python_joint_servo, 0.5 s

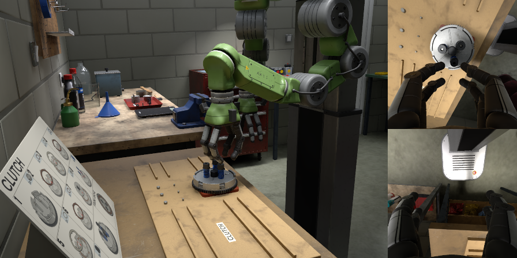R joints -48 -52 21 146 116 153 74, 149 -120 56, 0 0 -100, 0 100 0, 126, tips 18 -74 147, 18 74 147, -18 74 147, -18 -74 147. L joints 4 -36 90 62 66 -154 75, 429 219 120, 0 -1 -100, -97 -23 0, 29, tips 19 23 147, 18 -22 147, -18 -22 147, -18 23 147. Torso joints 733. Base. Camera 819 993 430, -36 -90 -26, -92 38 -4
right.servo_j([-0.843, -0.908, 0.361, 2.547, 2.024, 2.664, 1.297])
right.gripper.move(0.126)
right.move_thumb(0.018, -0.074, 0.147)
right.move_index(0.018, 0.074, 0.147)
right.move_middle(-0.018, 0.074, 0.147)
right.move_ring(-0.018, -0.074, 0.147)
left.servo_j([0.066, -0.635, 1.572, 1.077, 1.150, -2.695, 1.308])
left.gripper.move(0.029)
left.move_thumb(0.019, 0.023, 0.147)
left.move_index(0.018, -0.022, 0.147)
left.move_middle(-0.018, -0.022, 0.147)
left.move_ring(-0.018, 0.023, 0.147)
torso.move(0.733)
base.move(0.000, 0.000, 0.000)

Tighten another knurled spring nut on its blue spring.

right.servo_j([-0.843, -0.913, 0.370, 2.545, 2.017, 2.672, 1.290])
left.servo_j([0.065, -0.710, 1.561, 1.135, 1.083, -2.619, 1.788])
torso.move(0.732)
